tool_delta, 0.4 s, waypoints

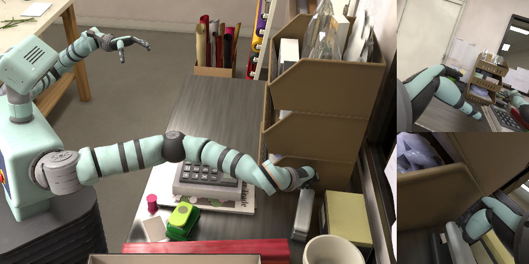R 314 874 831, 36 92 18, 82 -40 42, 0, tips 18 37 67, 15 38 104, 5 36 63. L -223 695 1299, 50 25 -83, -85 32 -42, 81, tips 13 10 103, 18 -89 104, 3 -89 105. Camera 951, 0 63 78, 100 0 0

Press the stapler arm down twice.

R501489532500500500500t500501500i500503501m500500500 L499500499500500500500
